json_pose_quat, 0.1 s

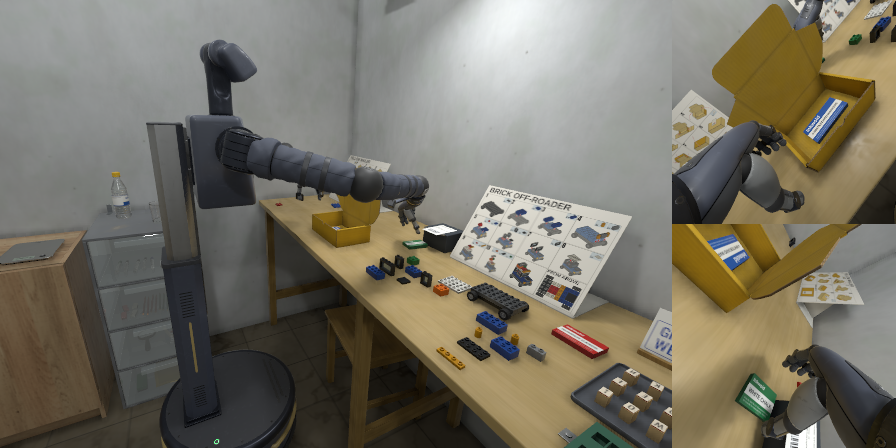R 702 -187 87, 37 -5 -93, 14 99 1, 84, tips 15 -3 125, 21 96 126, 4 96 125, -13 97 122, -27 95 107. L 416 157 149, 0 0 -100, -95 31 0, 71, tips 15 -4 124, 21 -89 125, 4 -89 125, -13 -90 121, -27 -88 110. Base. Camera -94 -1082 477, 44 84 -32, 89 -45 3
{"right": {"position": [0.702, -0.187, 0.087], "rotation": [0.191, 0.071, 0.979, -0.010], "gripper": 0.084, "thumb": [0.015, -0.003, 0.125], "index": [0.021, 0.096, 0.126], "middle": [0.004, 0.096, 0.125], "ring": [-0.013, 0.097, 0.122], "little": [-0.027, 0.095, 0.107]}, "left": {"position": [0.416, 0.157, 0.149], "rotation": [0.001, 0.588, -0.809, -0.001], "gripper": 0.071, "thumb": [0.015, -0.004, 0.124], "index": [0.021, -0.089, 0.125], "middle": [0.004, -0.089, 0.125], "ring": [-0.013, -0.090, 0.121], "little": [-0.027, -0.088, 0.110]}, "base": [0.000, 0.000, 0.000]}

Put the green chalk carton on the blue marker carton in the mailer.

{"right": {"position": [0.711, -0.187, 0.056], "rotation": [0.190, 0.069, 0.979, -0.010], "gripper": 0.076, "thumb": [0.015, 0.001, 0.125], "index": [0.021, 0.093, 0.126], "middle": [0.004, 0.091, 0.125], "ring": [-0.013, 0.093, 0.122], "little": [-0.027, 0.091, 0.109]}, "left": {"thumb": [0.015, -0.003, 0.124], "index": [0.021, -0.090, 0.125], "ring": [-0.013, -0.089, 0.121], "little": [-0.027, -0.091, 0.108]}}
